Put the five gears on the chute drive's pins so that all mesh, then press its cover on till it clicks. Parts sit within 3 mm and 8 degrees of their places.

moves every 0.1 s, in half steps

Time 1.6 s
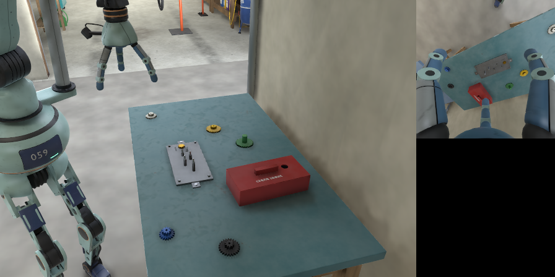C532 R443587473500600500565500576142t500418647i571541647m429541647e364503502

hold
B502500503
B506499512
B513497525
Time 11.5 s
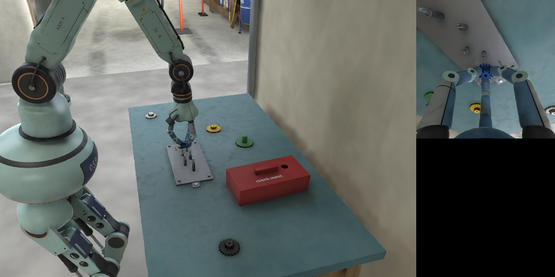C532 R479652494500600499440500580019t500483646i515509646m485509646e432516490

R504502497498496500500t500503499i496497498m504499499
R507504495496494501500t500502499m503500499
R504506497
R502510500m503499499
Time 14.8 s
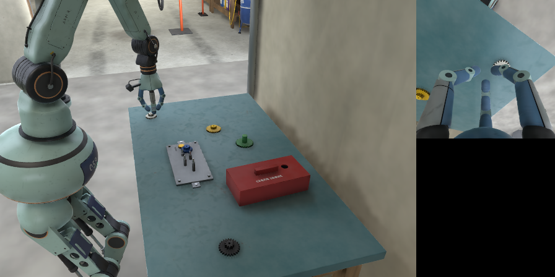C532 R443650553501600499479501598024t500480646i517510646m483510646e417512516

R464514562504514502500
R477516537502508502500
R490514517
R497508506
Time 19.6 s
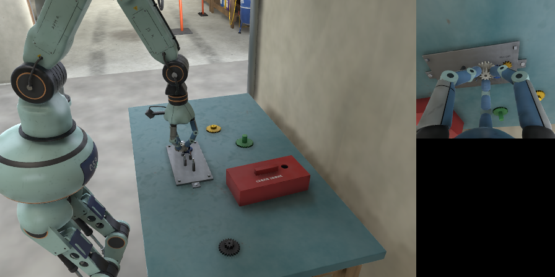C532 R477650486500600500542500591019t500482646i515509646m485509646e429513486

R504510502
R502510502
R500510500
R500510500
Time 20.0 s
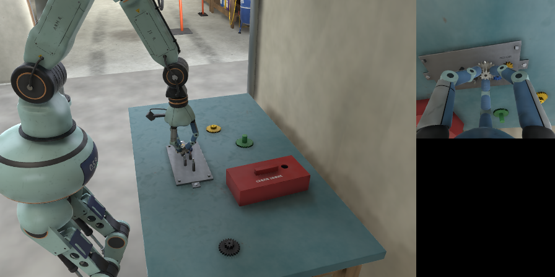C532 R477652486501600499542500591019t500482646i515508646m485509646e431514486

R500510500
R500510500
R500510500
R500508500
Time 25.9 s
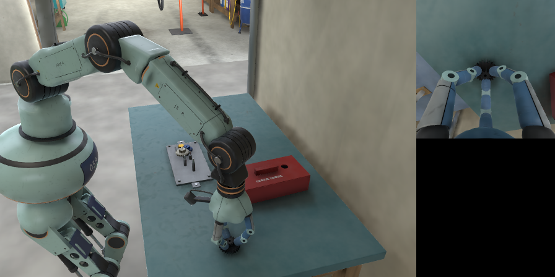C532 R511656391500600500565500576018t500482647i514508647m485509647e449554438

R482452558500506500500
R477454582500508500500
R474464593500510500500
R471474597502510502500
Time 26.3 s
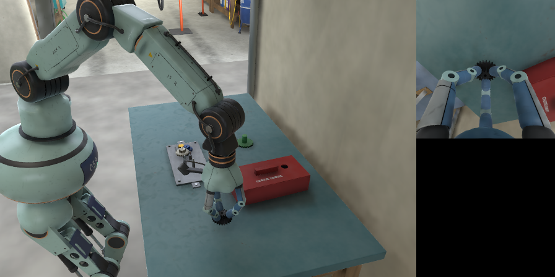C532 R507647407500600499569500572018t500482647i514508647m485509647e445538448

R469478599502510502500
R471480599502510500500
R471482601502510500500
R471484601502510502500
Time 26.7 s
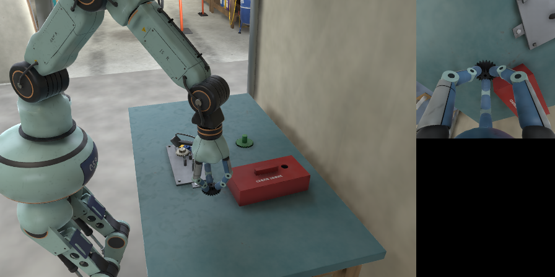C532 R500643429500600500574500567018t500482647i514508647m485509647e439526460

R471486599502510502500
R471488599502510500500
R471490599500510500500
R471494599500510500500
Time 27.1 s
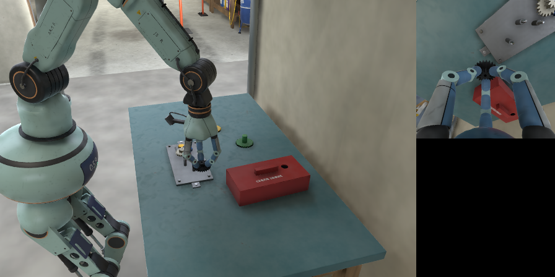C532 R493640450500600499579500561018t500482647i514508647m485509647e433518471

R471496597502510502500
R471500601502510502500
R471506599502508500500
R475518583502508500500
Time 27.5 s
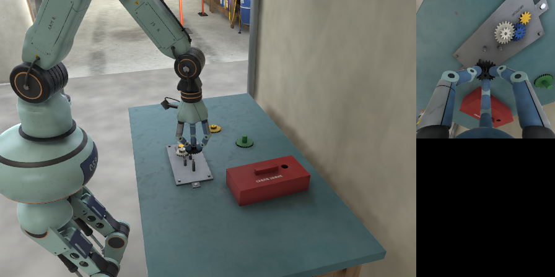C532 R487640472500600499583501555018t500482647i514508647m485509647e429513481

R482528564502506500500
R489532535502504500500
R496528512
R500516502
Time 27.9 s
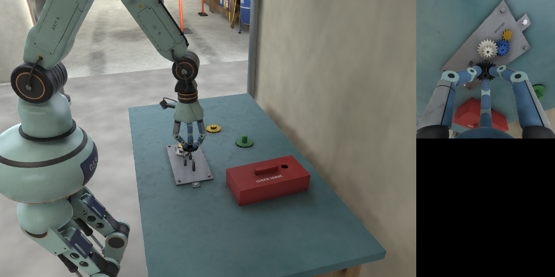C532 R484646481500600500585500552018t500482647i514508647m485509647e431515484

R500506500
hold
hold
R500502500498498500500
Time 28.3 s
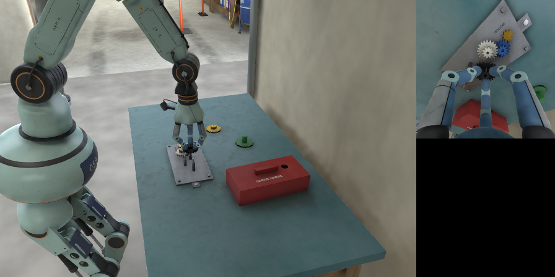C532 R484647481500600500585500552018t500482647i514508647m485509647e432515484

R498506500496496499500
R498510500496496499500i496496498m506494497
R498512500
R498510500
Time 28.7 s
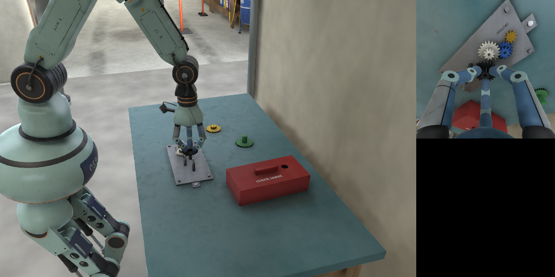C532 R484649481500600498584501554018t500482647i514508647m485509647e433516484

R500510500
R500510500
R500510500
R500510500
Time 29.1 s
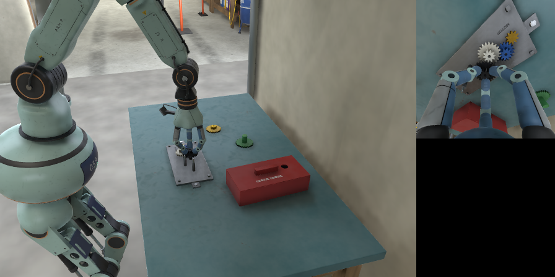C532 R484652481500600498584501554018t500482647i514508647m485509647e434517484

R500508500
R500504500
R500502500
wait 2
Rt500503499i498498499m503497498
Rt500501500i499500500m501500500
Rt500498500i502501500m498501500
Rt500496500i503502500m497502500
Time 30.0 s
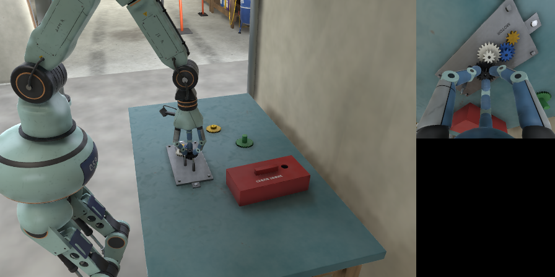C532 R484652481500600498584501554020t500481647i515508647m485509647e435517484

hold
Rt500498500m498501500
Ri502501500
Rt500499500m498500500
R502496502i502501500
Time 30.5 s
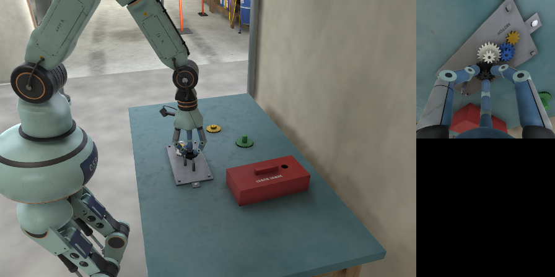C532 R484652481500600498584501554025t500479647i517510646m482510647e435517484

R501484504i502501501
R508474519500498500500
R518476551500496500500t500501500i500500501m501500500
R528482576500496500500i499500500
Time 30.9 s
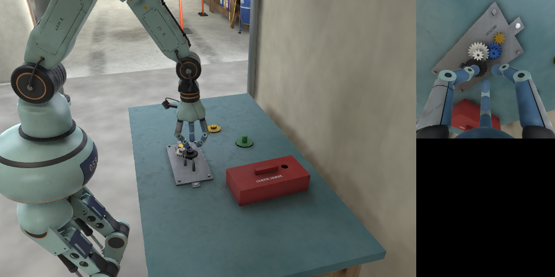C532 R487648488500600498583501556027t500478647i519510647m481510647e433516487

R536490593502494500500
R536496597502494500500
R535498599502494500500
R537500600504494501500
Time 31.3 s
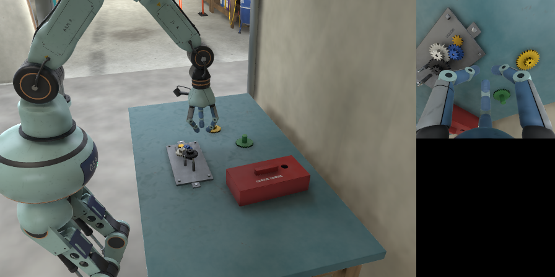C532 R494647509500600498580501559026t500479647i518510647m482510647e436519496

R537506600504494501500
R536514595502494498500
R531520587502496498500
R524526566502496500500
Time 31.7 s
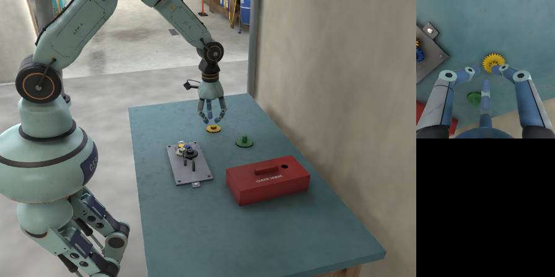C532 R502650529500600499578501562026t500479647i518511647m482510647e442526505

R513528536
R506522513
R502510502502500498500
hold
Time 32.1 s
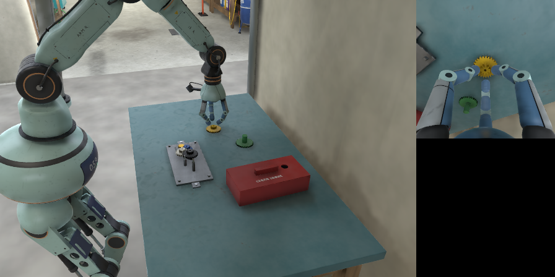C532 R503654532500600500578500563026t500479647i518511647m482510647e445530508

hold
hold
R502510498
R502518498
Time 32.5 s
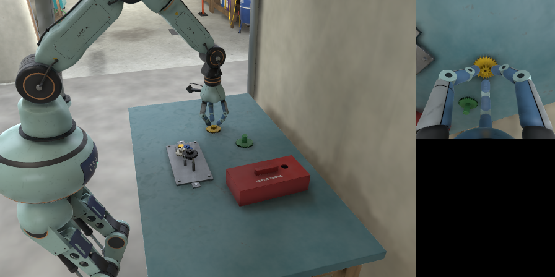C532 R503655532500600500578500563026t500479647i518511647m482510647e445531508

R502522498
R502520500
R500516500
R500512500
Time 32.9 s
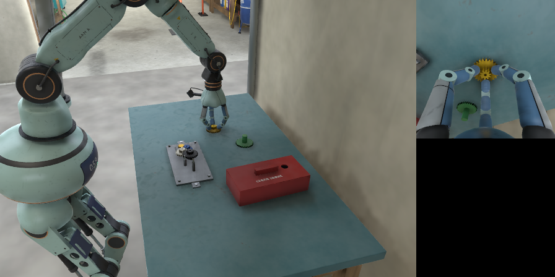C532 R503659532500600500578500563026t500479647i518511647m482510647e447533509

hold
hold
Rt500506500i495497500m504497500
hold
Rt500506500m505497500
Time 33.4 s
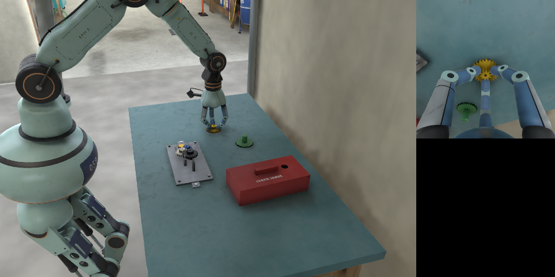C532 R503659532500600500578500563020t500482647i515509647m484509647e447533509

Rt500502499i498499499m502499499
Rt500505497i494496496m506496496
Rt500506497m507496496
R500494500i494496497m506496497
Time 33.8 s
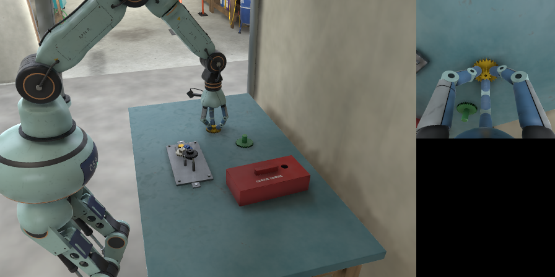C532 R503659532500600500578500563018t500483647i514509646m485509646e447533509

R498480498t500505498
R491466479500498498500
R479460447
R470460423500496500500
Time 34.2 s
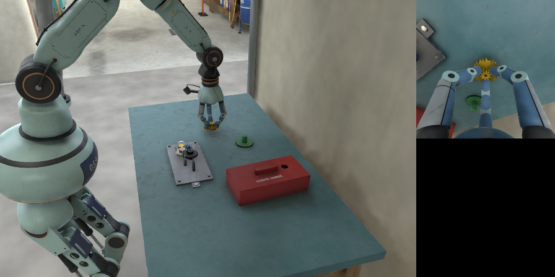C532 R500652524501600500577499564018t500483647i514509646m485509646e443528505

R465466409500494502500
R464474405
R462476402498496502500
R462480402498494500500
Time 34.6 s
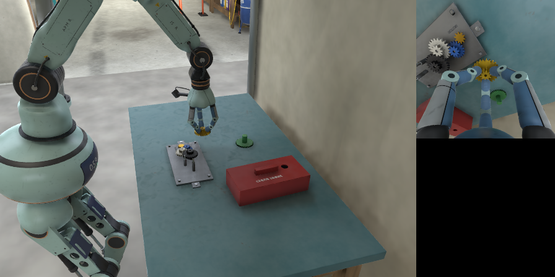C532 R492646504501600500574499567018t500483647i514509646m485509646e436519495

R460482402500494500500
R462486402500494502500
R462488402498494502500
R463492409498496502500
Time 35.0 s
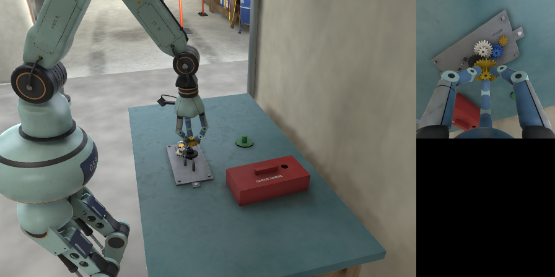C532 R484643483501600501571499570018t500483647i514509646m485509646e429513485

R468498421498496500500
R477508441
R490518468
R497518492
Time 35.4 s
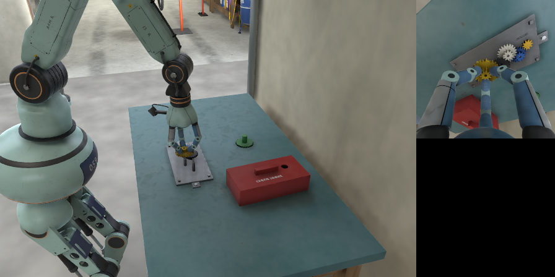C532 R480645472501600500570499571018t500483647i514509646m485509646e428512480

R500508500
hold
hold
hold
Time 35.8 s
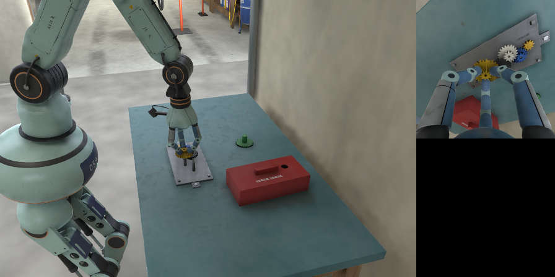C532 R480646472501600500570500571018t500483647i514509646m485509646e428513480

R500502500500500502500
R500506498
R502510498498500502500
R502510500
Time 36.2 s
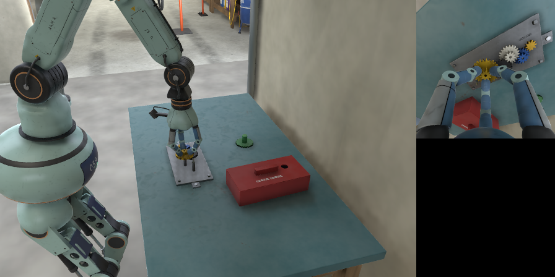C532 R480647472499600499570501571018t500483647i514509646m485509646e429514480

R500510500
R498510500
R500510500
R500510500i495497498m505495498
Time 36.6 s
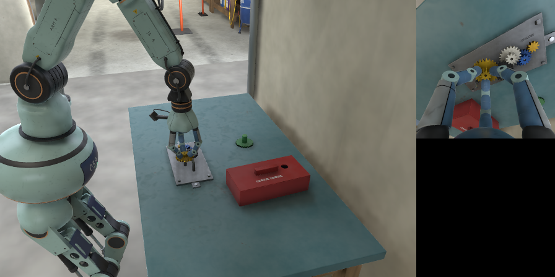C532 R480649472499600499570501571018t500483647i515508646m485509647e431515480

R500510500
R500508500
hold
R500502500
hold
hold
R500500500
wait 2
